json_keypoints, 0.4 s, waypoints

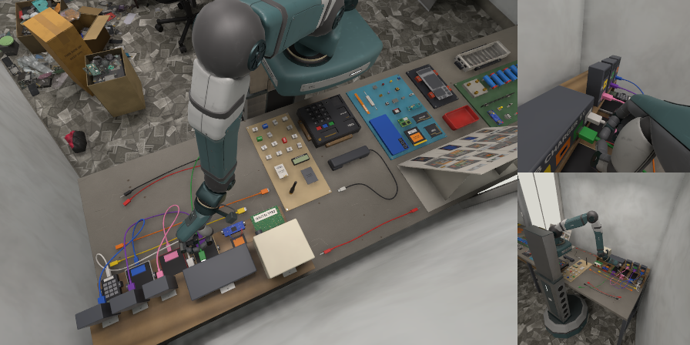R 391 -455 909, 52 -5 -86, -1 -100 5, 0, tips 17 36 107, 19 51 108, 6 44 72. Base. Camera 520 -355 1690, -33 18 -93, 40 92 3
{"arm": {"points": [328.9, -449.6, 1011.4, 390.8, -445.1, 908.2, 390.6, -465.1, 909.2], "thumb": [17.5, 36.2, 106.5], "index": [19.4, 51.2, 108.3], "middle": [6.1, 43.6, 71.7]}, "base": [0.0, 0.0, 0.000]}

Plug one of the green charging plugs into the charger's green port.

{"arm": {"points": [330.4, -451.3, 1012.5, 392.2, -446.8, 909.3, 392.1, -466.7, 910.3], "thumb": [18.3, 40.0, 105.1], "index": [20.1, 47.0, 105.9], "middle": [6.1, 43.5, 71.1]}}
